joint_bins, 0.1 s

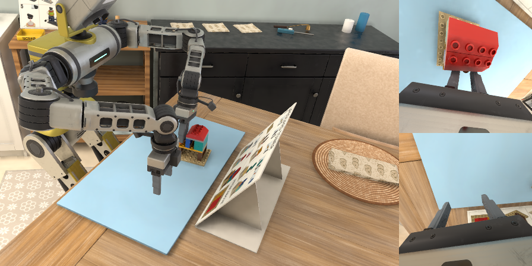R joints 112 49 -116 89 -76 81 33, 489 -287 132, 0 0 -100, -5 100 0, 73. L joints 91 22 -96 96 -86 68 -104, 436 -13 84, 2 -28 -96, 5 -96 28, 24. Torso joints 327. Base. Camera 796 -969 835, -24 78 -58, 93 35 8

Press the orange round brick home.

128 128 128 128 128 128 128 169 128 128 128 128 128 128 128 55 128 128 128 128
